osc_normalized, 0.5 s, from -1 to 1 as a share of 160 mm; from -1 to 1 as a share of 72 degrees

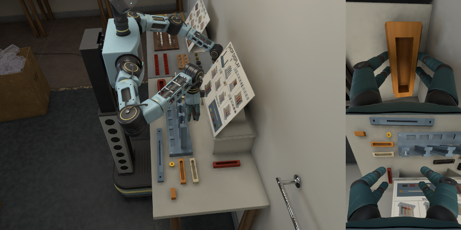R 343 -331 309, -1 0 -100, -1 100 0, 69, tips 19 -43 131, 19 43 131, -19 43 131, -19 -43 131. L 594 218 36, 13 0 -99, 99 -1 13, 52, tips 18 34 130, 19 -34 131, -19 -34 131, -19 34 131. Base. Camera 227 -1153 1180, 2 68 -73, 100 -8 -4

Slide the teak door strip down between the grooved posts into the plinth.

[0.000, 0.000, 0.000, 0.000, 0.000, 0.000, -0.24, 0.000, 0.000, 0.000, 0.000, 0.000, 0.000, 0.000, 0.000, 0.000, 0.000, 0.000, 0.000, -0.104, -0.037, 0.541, -0.044, -0.034, -0.057, 0.34, 0.000, 0.000, 0.000, 0.000, 0.000, 0.000, 0.000, 0.000, 0.000, 0.000, 0.000, 0.000, 0.000, 0.000, 0.000]
